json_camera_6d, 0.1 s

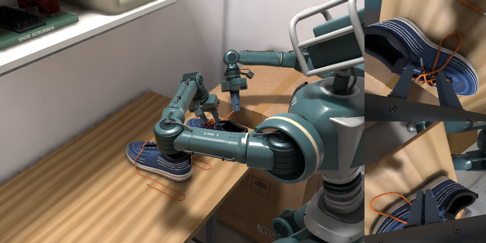R 224 -54 1470, 11 99 5, 55 -2 -83, 3. L 113 -5 1383, 37 65 66, -88 3 47, 40. Base. Camera 919, -3 -82 -57
{"right": {"position": [0.224, -0.054, 1.470], "rotation": [0.826, -0.122, 0.551, 0.552, -0.022, -0.833], "gripper": 0.003}, "left": {"position": [0.113, -0.005, 1.383], "rotation": [-0.281, 0.761, -0.585, -0.884, 0.031, 0.466], "gripper": 0.040}, "base": [0.000, 0.000, 0.000]}

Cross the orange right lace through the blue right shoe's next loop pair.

{"right": {"position": [0.224, -0.054, 1.470], "rotation": [0.826, -0.123, 0.550, 0.552, -0.023, -0.833], "gripper": 0.000}, "left": {"position": [0.105, 0.005, 1.372], "rotation": [-0.413, 0.770, -0.487, -0.738, 0.031, 0.674], "gripper": 0.062}, "base": [0.000, 0.000, 0.000]}
